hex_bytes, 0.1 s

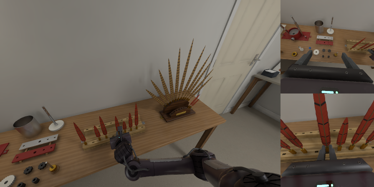R -135 592 394, -29 50 81, 94 0 34, 11. L -506 319 84, -24 71 67, 94 0 34, 100. Base. Head -20 35. Camera 645, 0 58 81, 100 0 0

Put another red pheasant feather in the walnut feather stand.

85680D7CA809805814EF7800800800800800800168800800800800800
